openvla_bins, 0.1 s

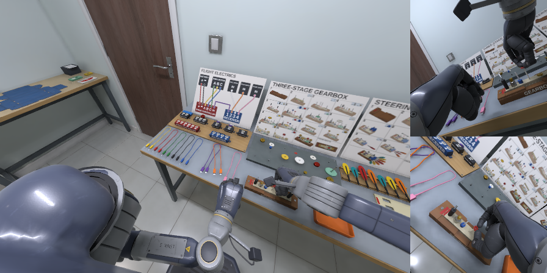R 277 196 534, -1 70 72, 25 -69 68, 1, tips 17 34 106, 19 55 108, 7 44 64, -10 42 58, -22 41 52. L 130 193 521, 39 0 92, -19 98 9, 0, tips 21 -44 80, 18 -48 125, 6 -43 74, -10 -40 66, -22 -38 60. Base. Camera 573, 0 -71 -70

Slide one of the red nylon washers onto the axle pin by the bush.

128 127 127 128 128 128 0 128 128 128 128 128 128 128 128 128 128 128 128 128 128 128 128 128 128 128 128 128 0 128 128 128 128 128 128 128 128 128 128 128 128 128 128 128 128 128 128
